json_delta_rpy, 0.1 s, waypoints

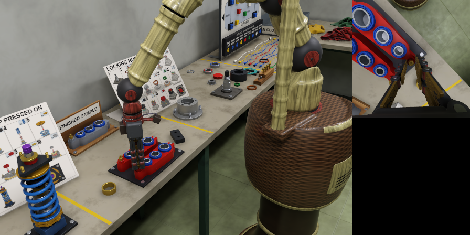R 306 531 78, 0 1 -100, -87 49 0, 22. Base. Camera -576 1043 799, 69 -54 -48, -64 -77 -5

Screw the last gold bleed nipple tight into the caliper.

{"arm": {"position": {"x": 0.1, "y": 1.0, "z": -0.2}, "rotation": {"roll": -0.3, "pitch": 0.0, "yaw": 38.3}}, "base": {"forward": -0.3, "left": 0.6, "turn_left": 0.0}}
